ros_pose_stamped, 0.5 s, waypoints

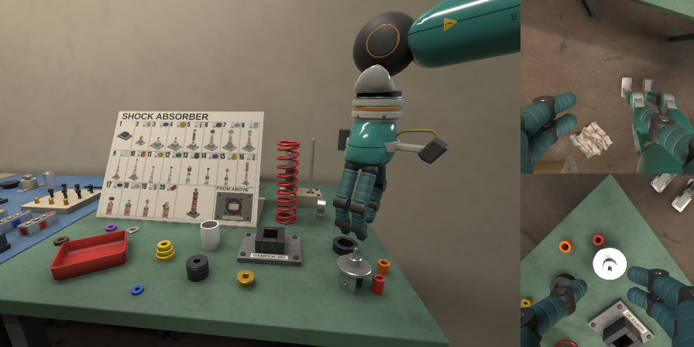R 510 -195 119, 1 -1 -100, -65 76 -1, 39, tips 0 -28 146, 12 27 147, -12 27 147. L 319 301 311, 0 0 -100, 0 -100 0, 60, tips 0 39 145, 12 -38 146, -12 -38 146. Base. Head -6 16. Camera 201 -10 288, 95 -10 -28, -10 -99 0
right_pose: {position: {x: 0.5097, y: -0.1951, z: 0.1193}, orientation: {x: -0.345, y: 0.938, z: -0.004, w: 0.003}}
right_gripper: {position: 0.0385}
right_thumb: {thumb_x: 0.0000, thumb_y: -0.0284, thumb_z: 0.1457}
right_index: {index_x: 0.0115, index_y: 0.0272, index_z: 0.1467}
right_middle: {middle_x: -0.0115, middle_y: 0.0272, middle_z: 0.1467}
left_pose: {position: {x: 0.3185, y: 0.3009, z: 0.3112}, orientation: {x: -1.000, y: 0.001, z: 0.000, w: 0.001}}
left_gripper: {position: 0.0595}
left_thumb: {thumb_x: 0.0000, thumb_y: 0.0389, thumb_z: 0.1453}
left_index: {index_x: 0.0115, index_y: -0.0377, index_z: 0.1461}
left_middle: {middle_x: -0.0115, middle_y: -0.0377, middle_z: 0.1461}
base: {forward: 0.0000, left: 0.0000, turn_left: 0.000}
head: {pan: -0.103, tilt: 0.285}

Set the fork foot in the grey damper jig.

right_pose: {position: {x: 0.5105, y: -0.1942, z: 0.1128}, orientation: {x: -0.345, y: 0.939, z: -0.005, w: 0.004}}
right_gripper: {position: 0.0243}
right_thumb: {thumb_x: 0.0000, thumb_y: -0.0214, thumb_z: 0.1442}
right_index: {index_x: 0.0115, index_y: 0.0217, index_z: 0.1457}
right_middle: {middle_x: -0.0115, middle_y: 0.0217, middle_z: 0.1457}
left_pose: {position: {x: 0.3185, y: 0.3009, z: 0.3113}, orientation: {x: -1.000, y: 0.001, z: 0.000, w: 0.001}}
left_gripper: {position: 0.0600}
left_thumb: {thumb_x: 0.0000, thumb_y: 0.0393, thumb_z: 0.1454}
left_index: {index_x: 0.0115, index_y: -0.0380, index_z: 0.1461}
left_middle: {middle_x: -0.0115, middle_y: -0.0380, middle_z: 0.1461}
